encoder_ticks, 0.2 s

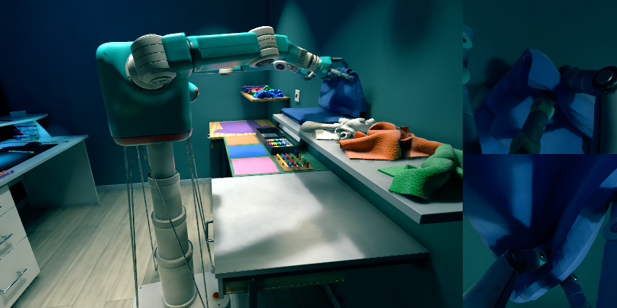R joints 99 12 -89 42 38 -55 93, 759 -35 1262, 93 -12 -34, 31 -21 93, 4, tips 0 5 120, 83 0 119, 0 23 121, -75 0 122. L joints 84 34 -69 59 -146 40 50, 782 151 1256, 93 -13 -34, 32 -21 93, 1, tips 0 29 123, 75 0 122, 0 15 117, -75 0 122. Torso joints 585. Base. Camera 82 -946 1298, 20 92 -33, 97 -22 -3
3179,2182,1037,2522,2480,1422,3101,4,0,5,120,83,0,119,0,23,121,-75,0,122,3007,2437,1263,2722,388,2500,2619,1,0,29,123,75,0,122,0,15,117,-75,0,122,585,0,0,2048

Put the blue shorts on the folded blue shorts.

3174,2201,1048,2574,2500,1387,3097,0,0,28,100,85,0,118,0,-11,99,-76,0,122,3000,2458,1261,2767,421,2535,2609,0,0,1,108,76,0,122,0,40,88,-76,0,122,585,0,0,2048
